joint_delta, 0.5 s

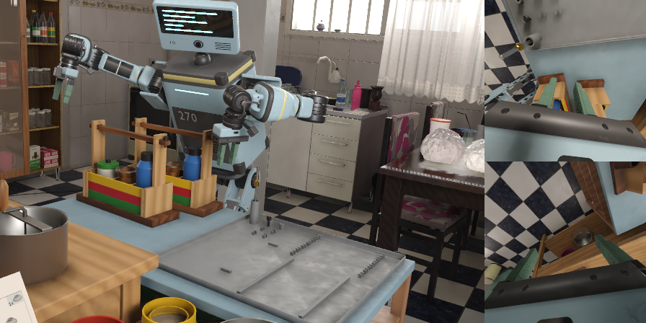R joints 150 64 -108 107 -84 92 -119, 493 -375 1111, 23 -8 -97, 34 94 1, 110. L joints 119 70 -88 98 103 -95 -82, 468 400 1006, -7 -18 -98, 93 -36 0, 34. Torso joints 429. Base. Camera 1800 1312 1397, -82 -52 -23, -55 83 7

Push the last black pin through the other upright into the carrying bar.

R499500499500500500500500 L403610482465509544244500 B500500500
